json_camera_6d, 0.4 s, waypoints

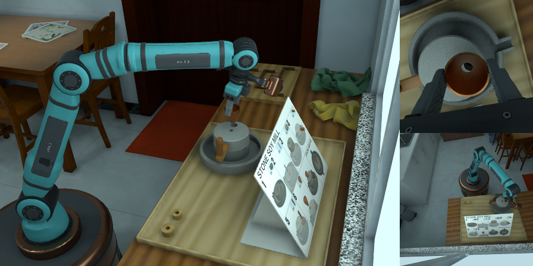R 113 -89 1530, -13 73 67, 46 -56 69, 54. Camera 1759, -7 -83 -56
{"arm": {"position": [0.113, -0.089, 1.530], "rotation": [-0.879, -0.398, 0.262, 0.459, -0.555, 0.694], "gripper": 0.054}}

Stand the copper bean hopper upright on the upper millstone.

{"arm": {"position": [0.119, -0.083, 1.538], "rotation": [-0.875, -0.416, 0.247, 0.458, -0.553, 0.696], "gripper": 0.050}}
